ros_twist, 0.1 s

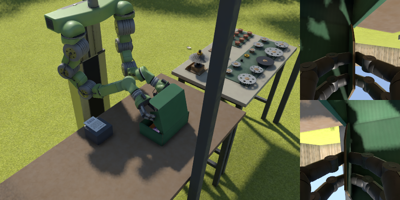R 609 -138 952, 91 -17 -37, 21 98 7, 0, tips 18 -9 143, 18 3 140, -18 6 142, -18 -7 142. L 604 83 951, 90 21 -37, -26 96 -7, 0, tips 18 10 142, 18 -3 139, -18 -5 141, -18 7 141. Base. Camera 1311 -1050 2002, -49 60 -63, 77 64 1

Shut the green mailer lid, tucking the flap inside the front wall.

right_twist: {linear: {x: -0.047, y: -0.009, z: -0.053}, angular: {x: -0.05, y: -0.62, z: 0.09}}
right_gripper: {position: 0.000}
right_thumb: {thumb_x: 0.000, thumb_y: 0.000, thumb_z: 0.000}
right_index: {index_x: 0.000, index_y: 0.000, index_z: 0.000}
right_middle: {middle_x: 0.000, middle_y: 0.000, middle_z: 0.000}
right_ring: {ring_x: 0.000, ring_y: 0.000, ring_z: 0.000}
left_twist: {linear: {x: -0.040, y: 0.007, z: -0.055}, angular: {x: 0.07, y: -0.66, z: -0.07}}
left_gripper: {position: 0.000}
left_thumb: {thumb_x: 0.000, thumb_y: 0.000, thumb_z: 0.000}
left_index: {index_x: 0.000, index_y: 0.000, index_z: 0.000}
left_middle: {middle_x: 0.000, middle_y: 0.000, middle_z: 0.000}
left_ring: {ring_x: 0.000, ring_y: 0.000, ring_z: 0.000}
cmd_vel: {linear: {x: 0.000, y: 0.000}, angular: {z: 0.00}}
